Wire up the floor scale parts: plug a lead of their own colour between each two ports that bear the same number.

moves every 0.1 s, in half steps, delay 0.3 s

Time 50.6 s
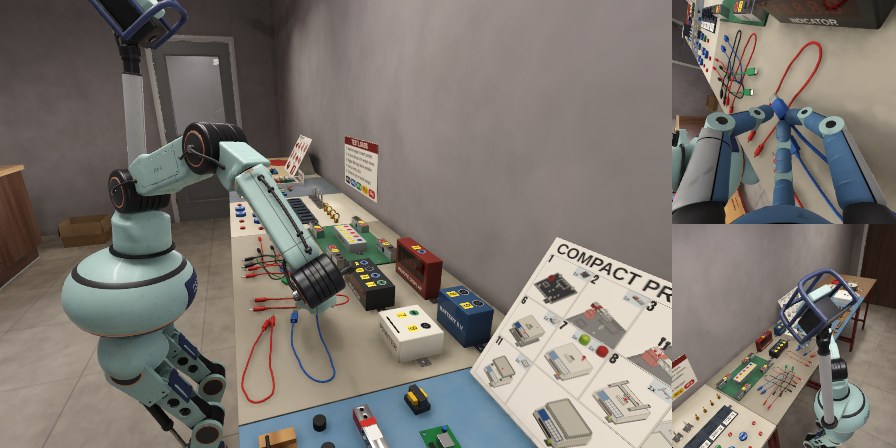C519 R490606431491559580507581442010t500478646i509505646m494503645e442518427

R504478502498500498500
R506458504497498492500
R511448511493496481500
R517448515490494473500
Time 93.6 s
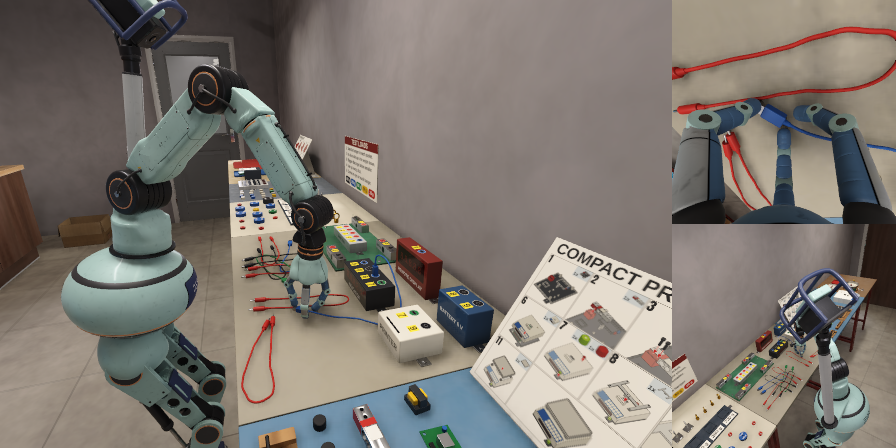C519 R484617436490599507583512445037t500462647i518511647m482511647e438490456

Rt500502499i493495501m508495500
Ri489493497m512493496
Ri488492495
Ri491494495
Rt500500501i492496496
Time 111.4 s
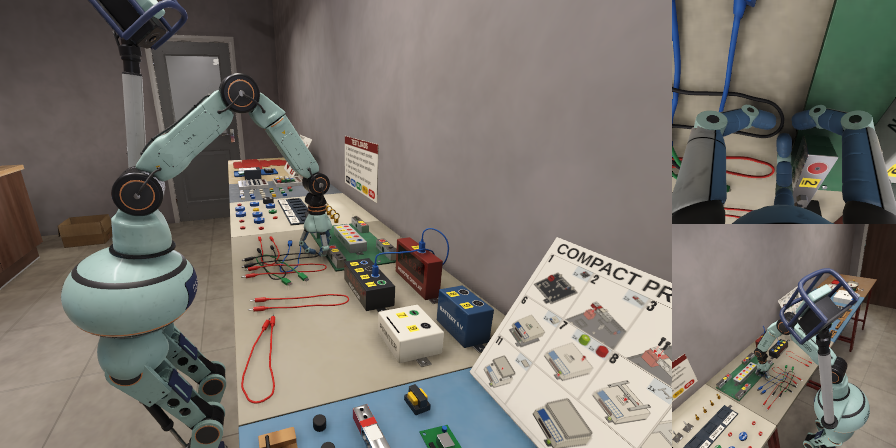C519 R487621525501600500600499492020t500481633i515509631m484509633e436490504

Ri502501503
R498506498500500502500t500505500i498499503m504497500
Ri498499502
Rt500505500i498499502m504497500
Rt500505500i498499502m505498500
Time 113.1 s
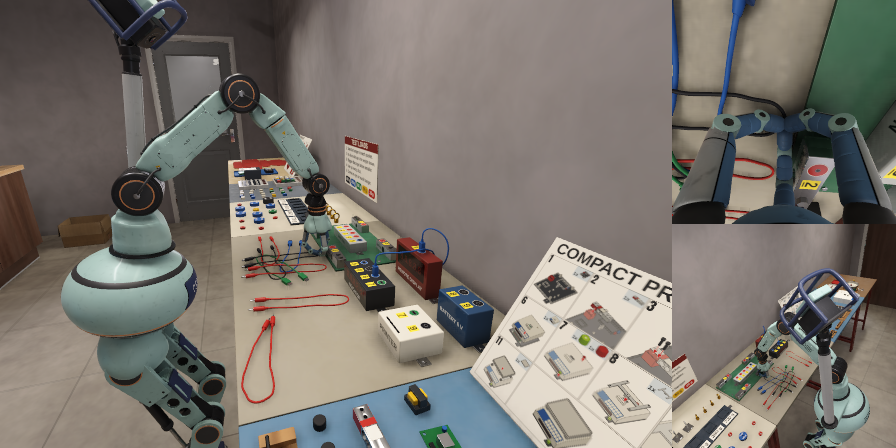C519 R486621525500600500600500492000t500493634i508504633m493505634e437490504

hold
hold
hold
R502498500
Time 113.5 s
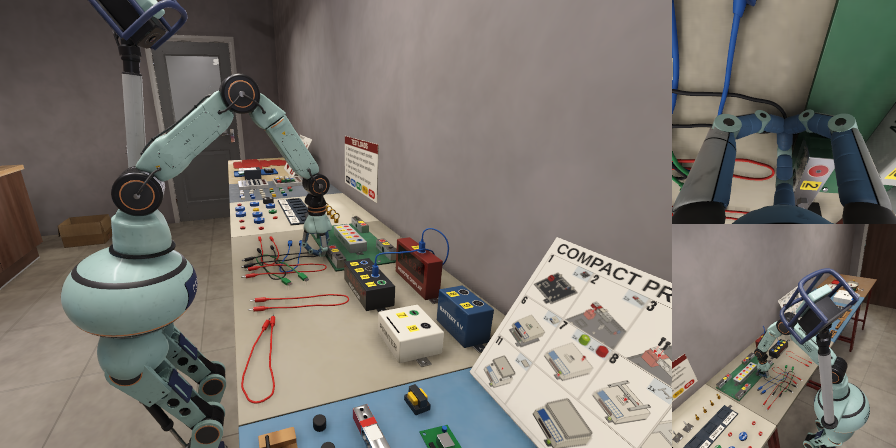C519 R486621525500600500600500492000t500494634i506504632m493505634e437490504

R502490500
R500482500m517489485
R498470500
R494444498
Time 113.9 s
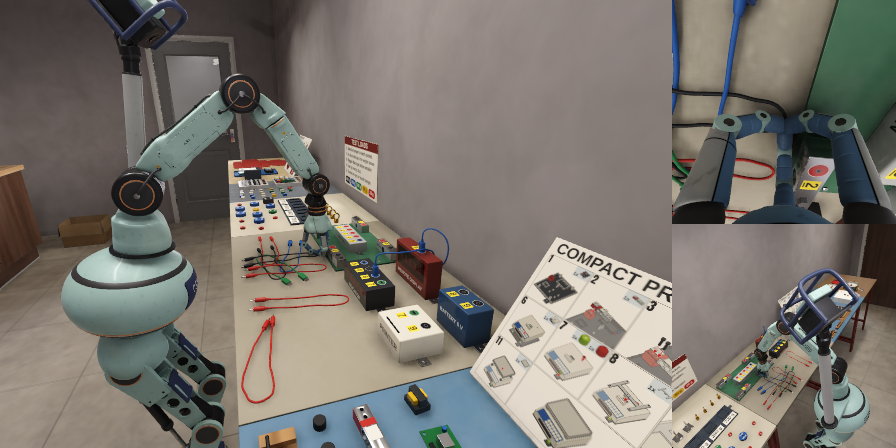C519 R486621525500600500600500492000t500494634i506504633m493505634e436490504

R490418497
R482406497
R476404494
R474404494
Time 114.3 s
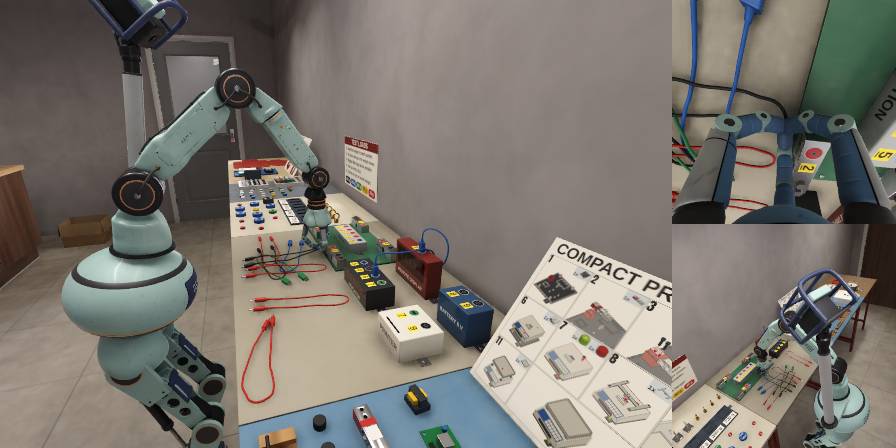C519 R486611525500600500600500492000t500494634i505504633m493505634e430483501

R470406494
R468404494
R468404494
R466406494
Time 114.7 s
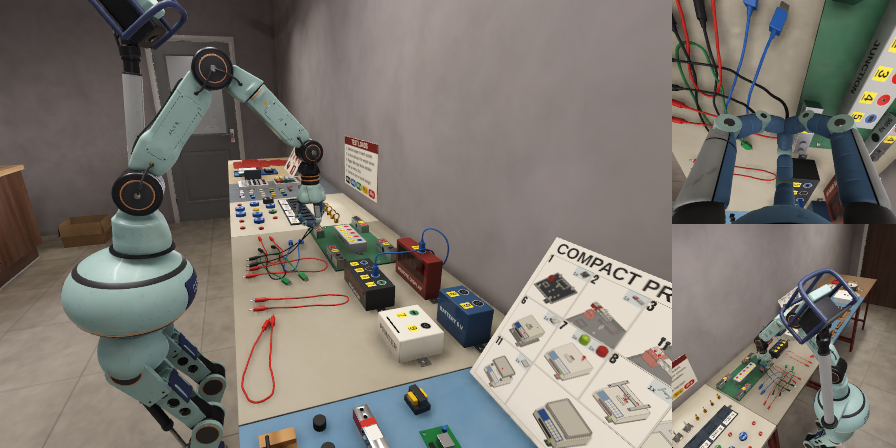C519 R480590524500600500600500492000t500494634i506504633m493505634e416471496

R467408492
R467406492
R466410494
R468420494
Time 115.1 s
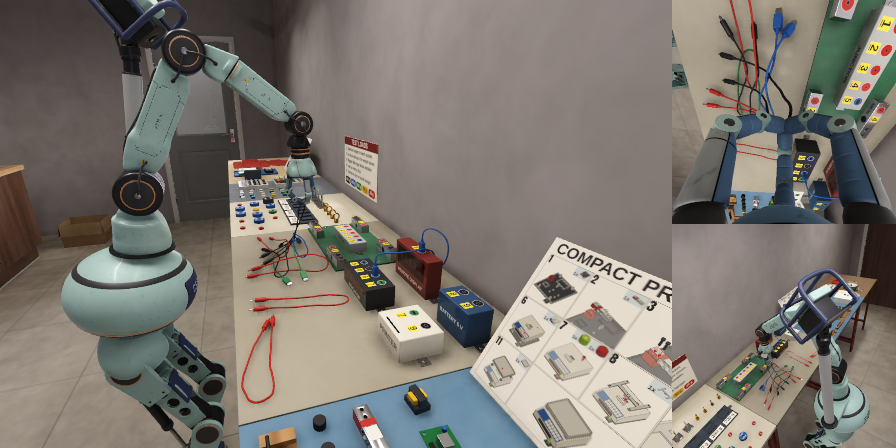C519 R473569522501600500600500492000t500494634i505504633m493505634e401463490

R472432494
R482448497
R494466500
R500484500
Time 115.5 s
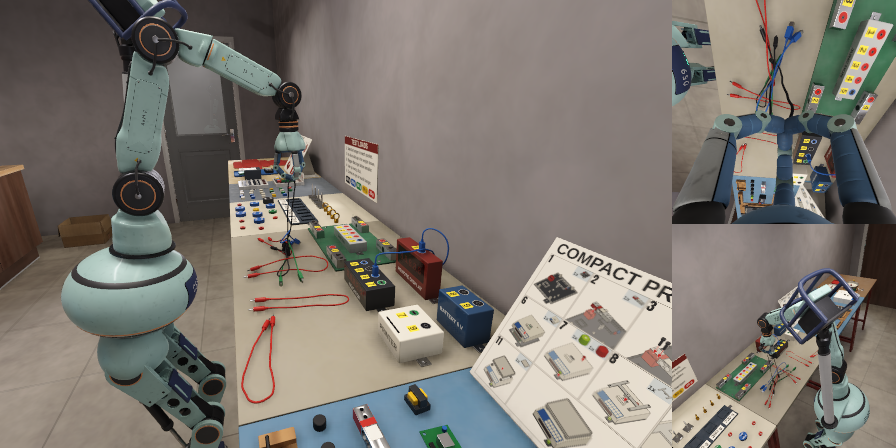C519 R466550521500600500600500493000t500494634i505504633m493505634e390459485

hold
hold
hold
hold
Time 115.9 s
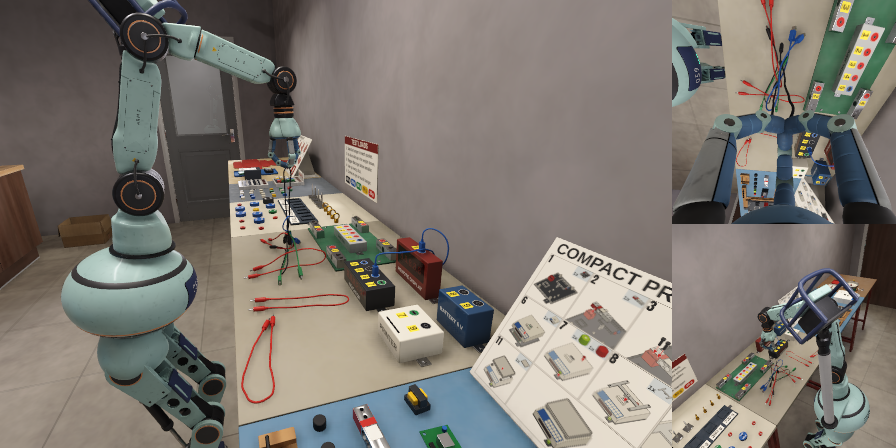C519 R464543520500600500600500493000t500494634i505504633m493505634e388459484

hold
hold
hold
hold
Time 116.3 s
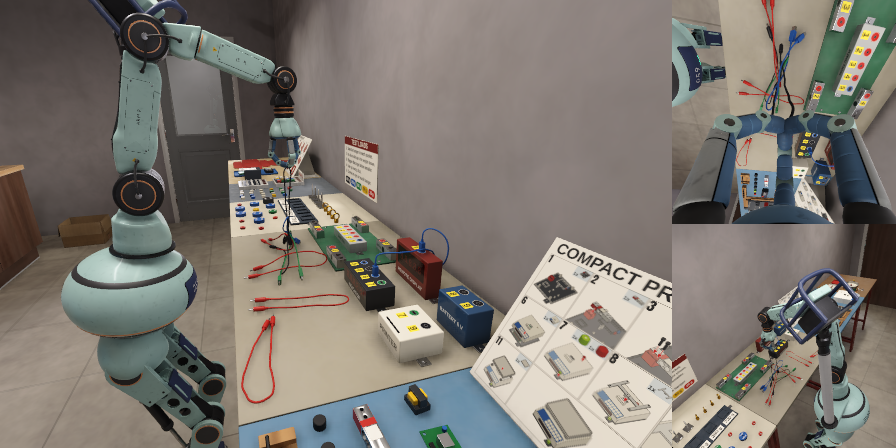C519 R464543520500600500600500493000t500494634i505504633m493505634e388459484

R500446500
R500412500
R500506500
R500602500
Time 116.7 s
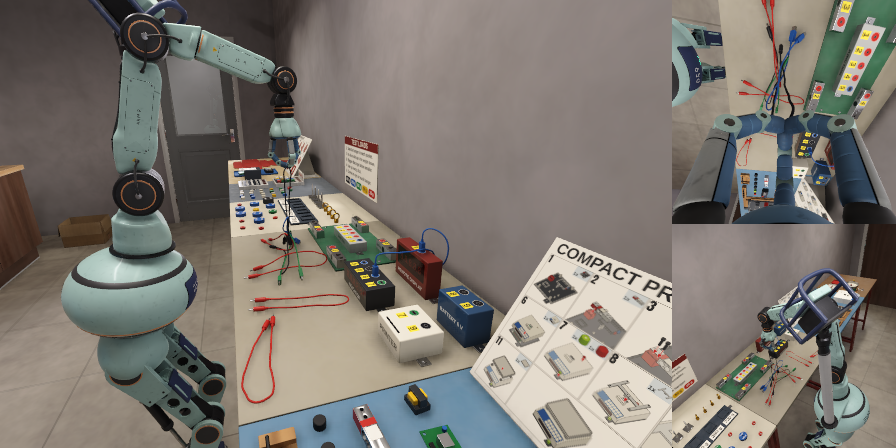C519 R464542520500600500600500493000t500494634i505504633m493505634e387459484

R502522500
R502410500
R496478498
R496594500
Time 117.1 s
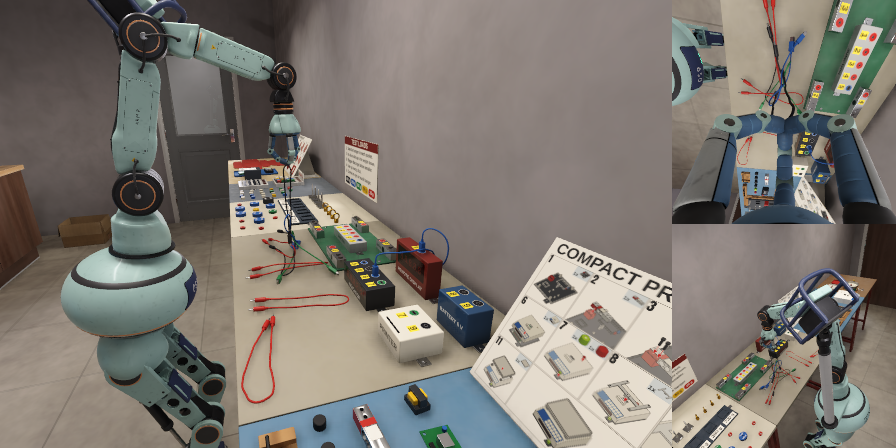C519 R464546520499600500600501493000t500494634i505504633m493505634e388459484

R502550502
R502448500
hold
R496496498
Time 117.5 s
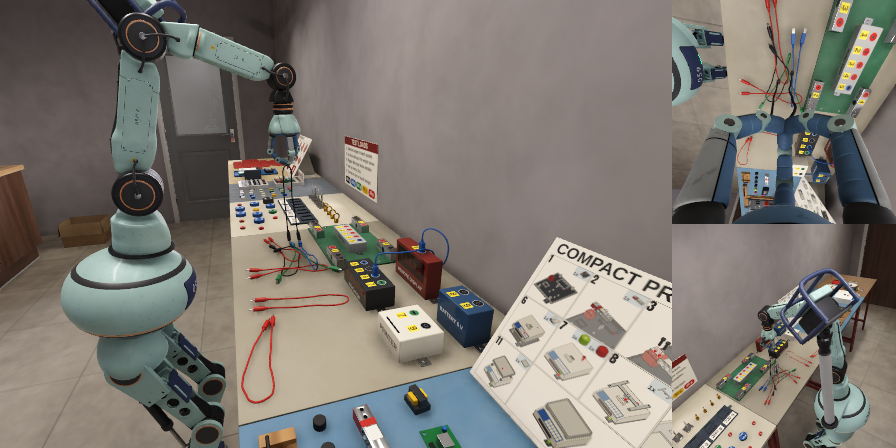C519 R464547520499600500600501493000t500494634i505504633m493505634e389459484

R502514502
hold
hold
hold
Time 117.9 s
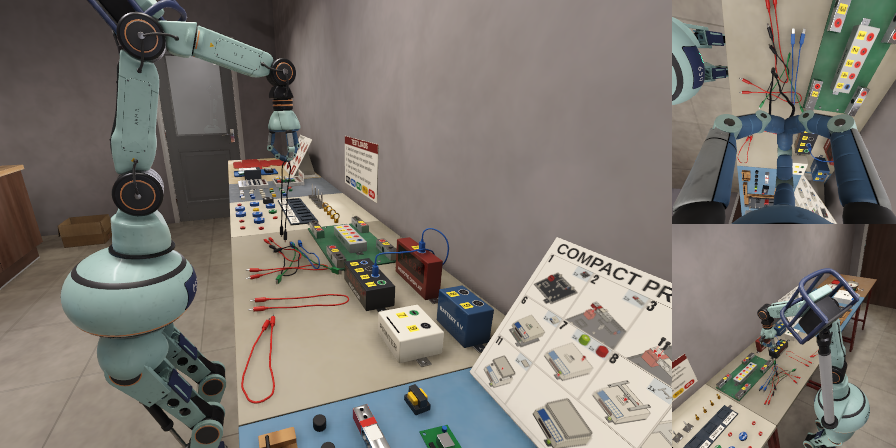C519 R464539520500600500600500493000t500494634i505504633m493505634e387459484

hold
hold
hold
hold
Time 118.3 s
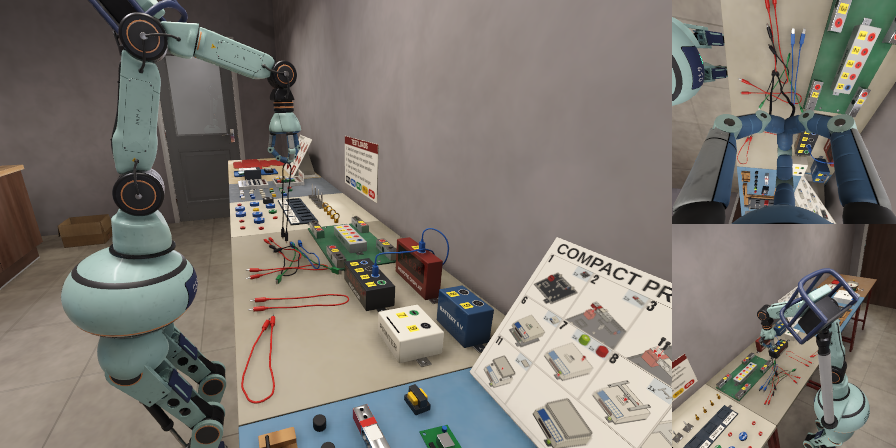C519 R464540520500600500600500493000t500494634i505504633m493505634e387459484

hold
hold
hold
hold
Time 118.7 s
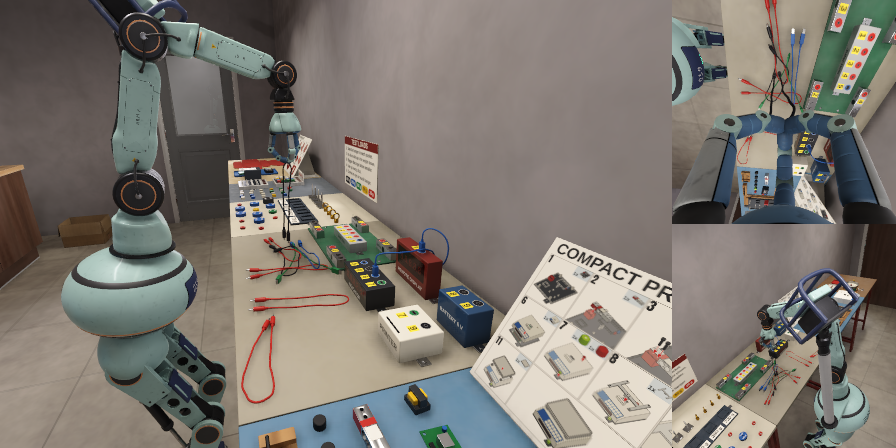C519 R464540520500600500600500493000t500494634i505504633m493505634e387459484

hold
hold
hold
hold
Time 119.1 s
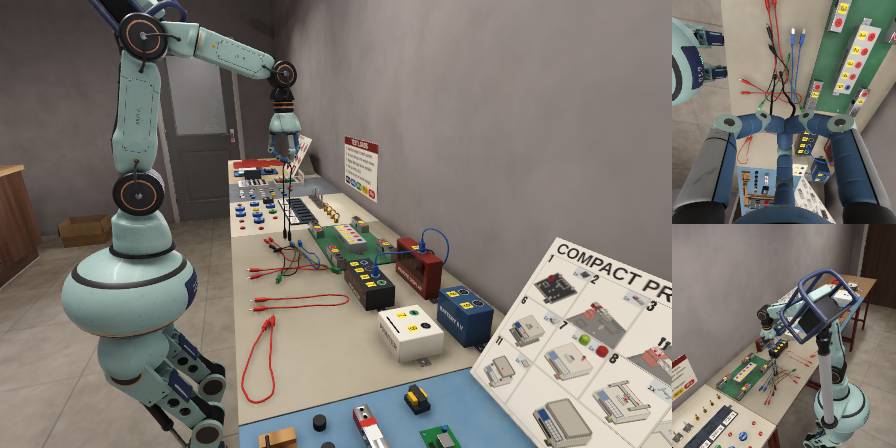C519 R464540520500600500600500493000t500494634i505504633m493505634e387459484

hold
hold
hold
hold
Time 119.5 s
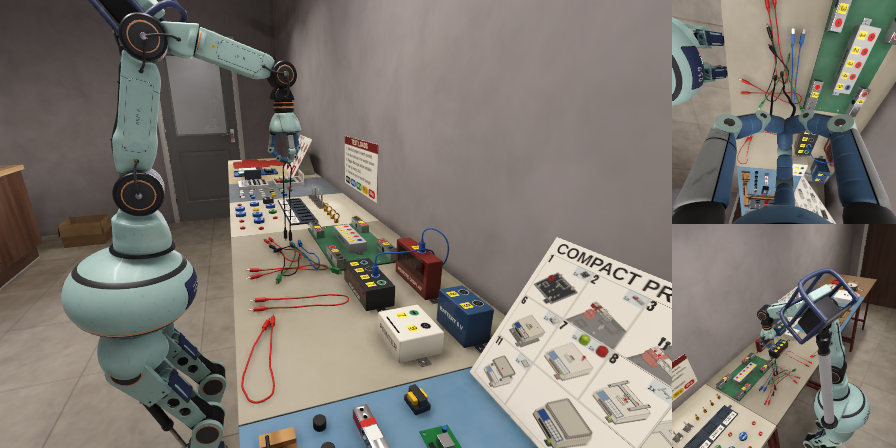C519 R464540520500600500600500493000t500494634i505504633m493505634e387459484

hold
R506500476500506500500
R512500451500512500500
R515500435500516500500
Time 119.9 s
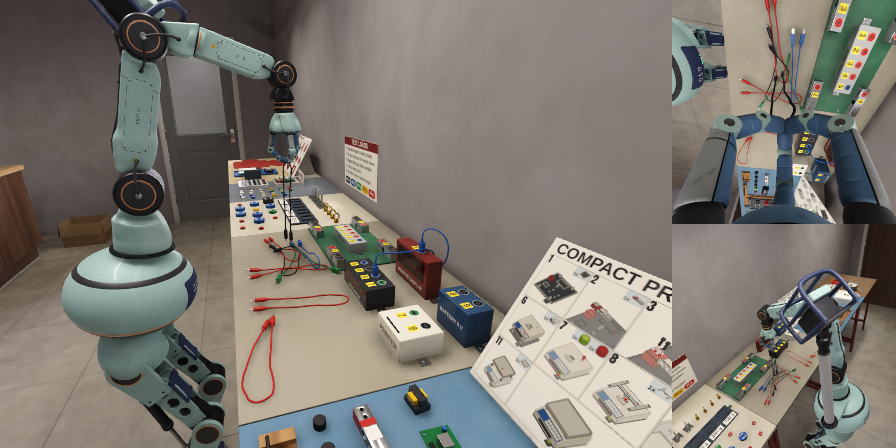C519 R464540520500600500600500493000t500494634i505504633m493505634e387459484

R515500429498518500500
R518502421498520500500
R518502415498520500500
R521502409498522500500
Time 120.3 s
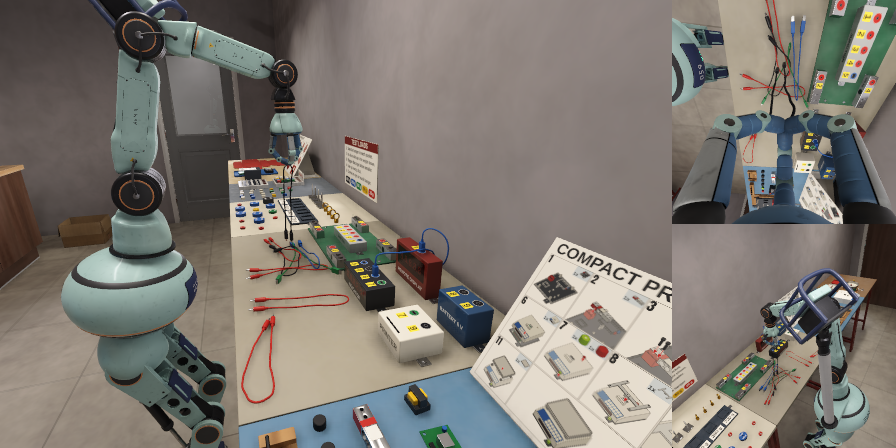C519 R467540509500600501599500483000t500494634i505504633m493505634e386459482

R521504403498524500500
R524506397498526500500
R524504395498526500500
R524506393498526500500
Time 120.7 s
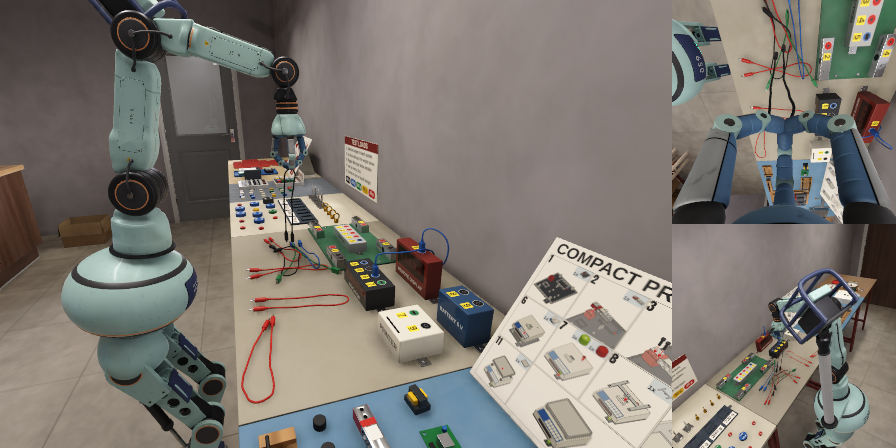C519 R471541490500600500594500467000t500494634i505504633m493505634e388459481

R524508391498526498500
R526510386498528498500
R526510386498528500500
R526512386498528500500
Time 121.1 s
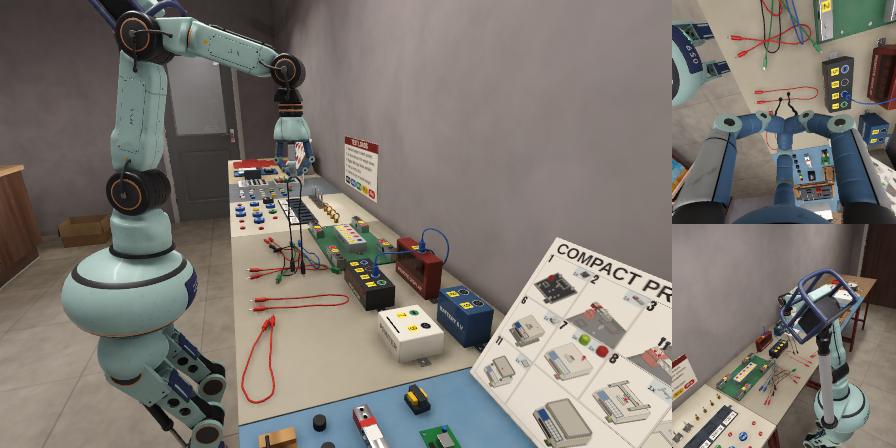C519 R477542464500600501585500447000t500494634i505504633m493505634e394460478

R526512386498528500500
R526512388498528500500
R526514390498528500500
R526516390498528500500
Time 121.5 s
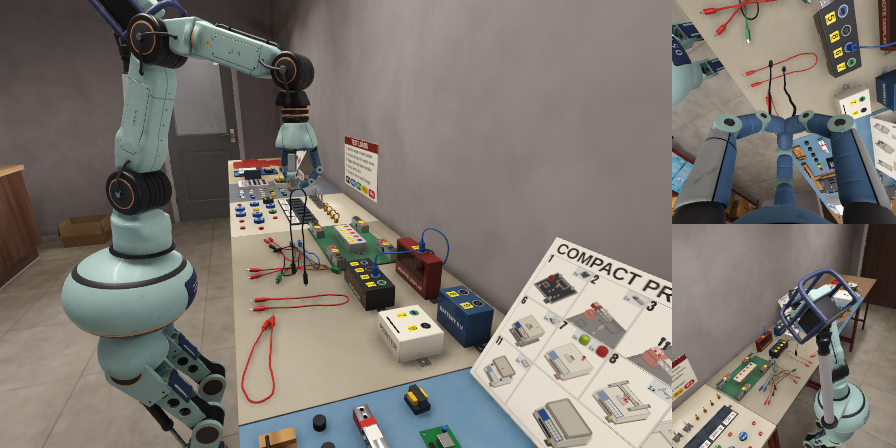C519 R482544442500600501573500432000t500494634i505504633m493505634e405464471

R526516394498526500500
R523516399498526500500
R523514403498524498500
R523514407498522498500
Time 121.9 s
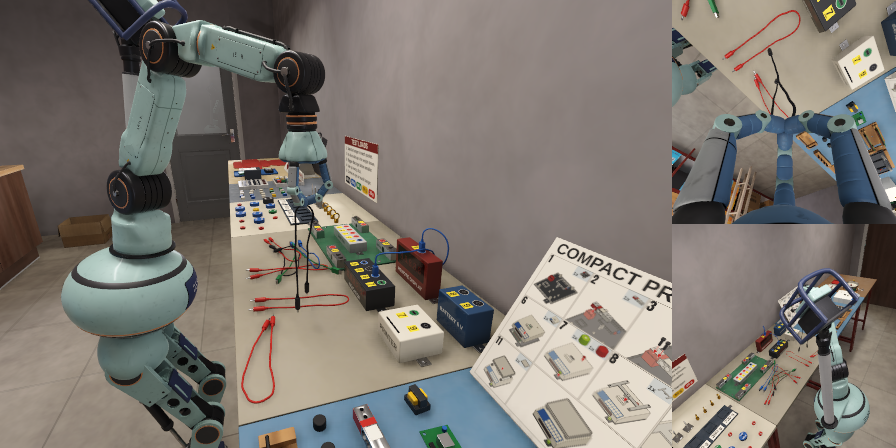C519 R488547417500600501557501418000t500494634i505504633m493505634e416471459

R520516413498522500500
R518516421498520500500
R517514427500518500500
R515512435500516498500
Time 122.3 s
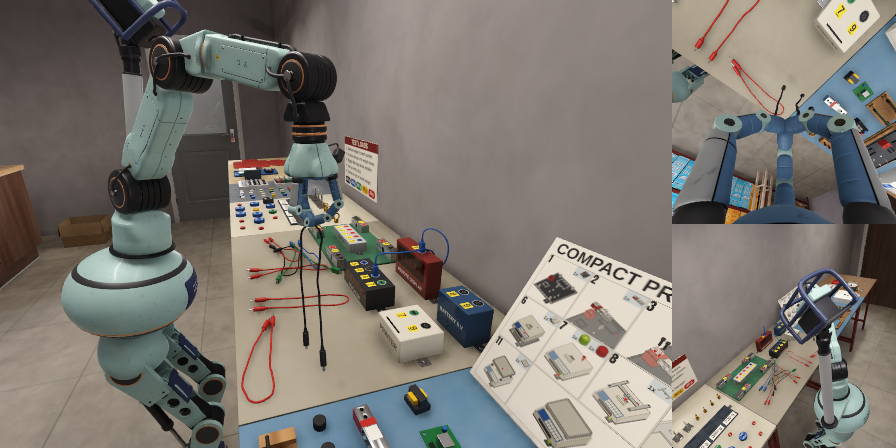C519 R493550396500600500542500409000t500494634i505504633m493505634e425482445

R514514447498514498500
R508522469
R502534494
R495536516
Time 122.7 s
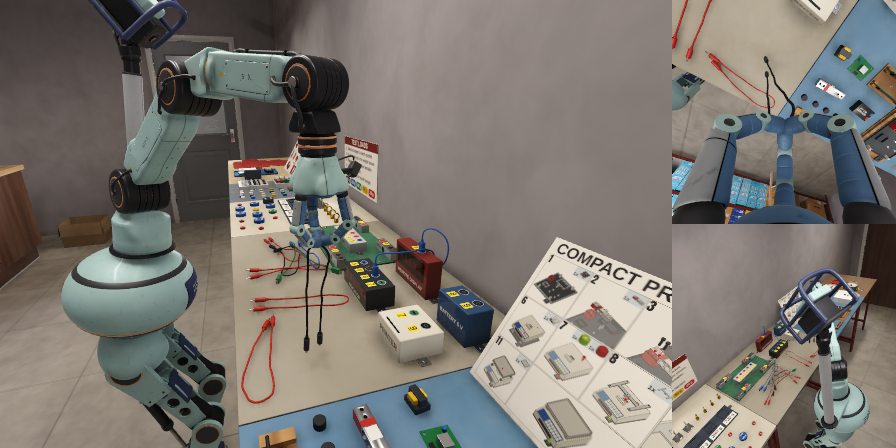C519 R497553381500600501529501404000t500494634i505504633m493505634e430493435

R492530533
R486524551
R481520567
R478522581
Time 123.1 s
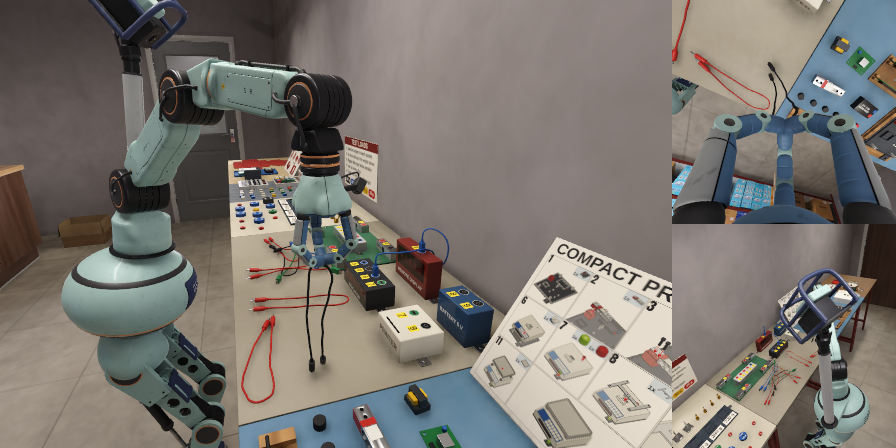C519 R497561380500600500527500404000t500494634i505504633m493505634e430491437

R475528588
R475534588
R476544586
R476554582
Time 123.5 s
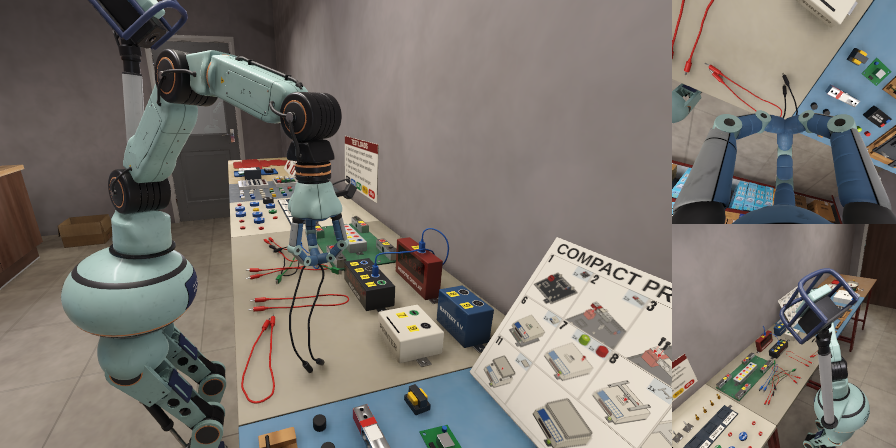C519 R493566396501600499527499404000t500494634i505504633m493505634e424480448

R478560577
R481564569
R484568561
R486572553
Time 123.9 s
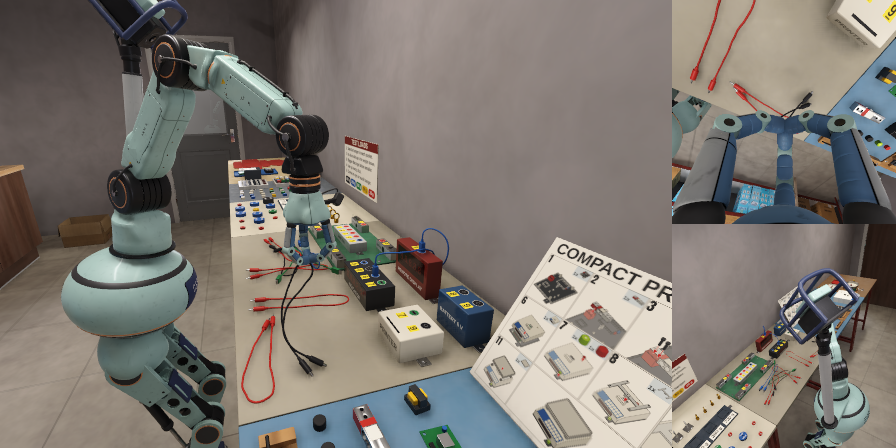C519 R487577414500600499527499404000t500494634i505504633m493505634e421475457

R487576547502500500500
R489578539
R492576531
R494572524
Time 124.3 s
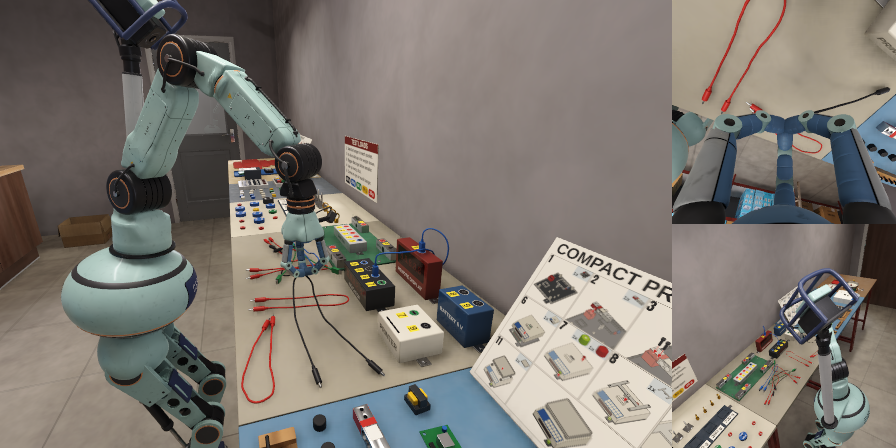C519 R484592427500600499527499404000t500494634i505504633m493505634e424476460

R495564516
R495556512
R497546508
R500534504
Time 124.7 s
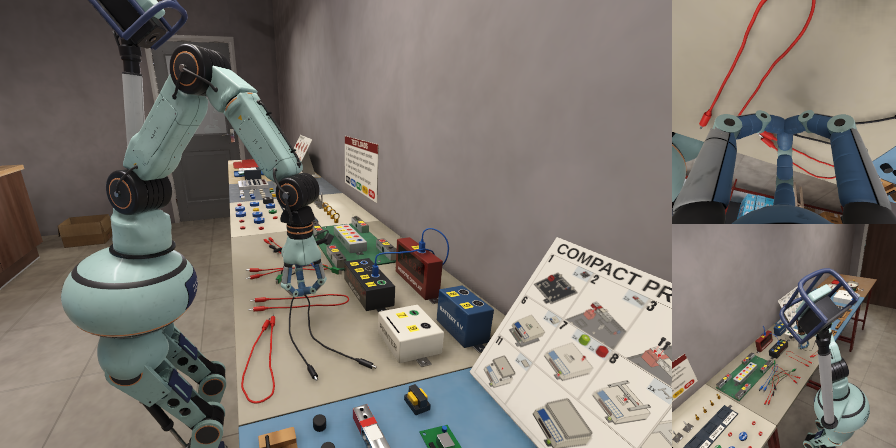C519 R482609434500600500527500404000t500494634i505504633m493505634e431482459

R500522502
R500512500
hold
hold
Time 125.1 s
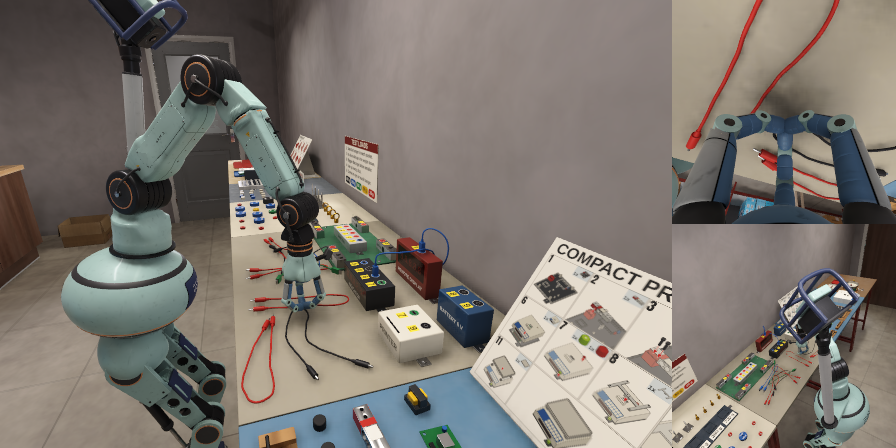C519 R481618435500600500527500404000t500494634i505504633m493505634e435486458

hold
Rt500509492i490493490m514491488
Rt500495497i503501497m500499495
Rt500479501i518510502m483508500
Rt500478501i523513503m478512501
Rt500479502m480512503
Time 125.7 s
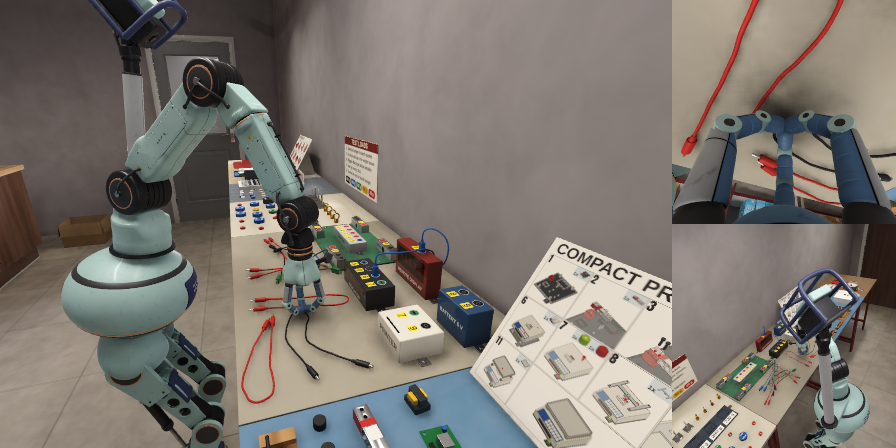C519 R481619435500600500527500404000t500494634i506504633m493505634e435486458

Ri511506501m489506501
hold
hold
hold
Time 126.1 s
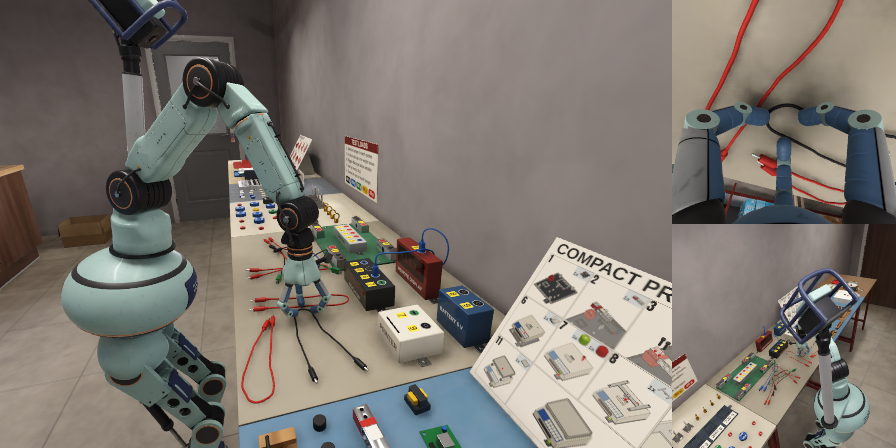C519 R481619435500600500527500404045t500469635i526516635m473516635e435486458

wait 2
R500498500
hold
R500498500
R500496500
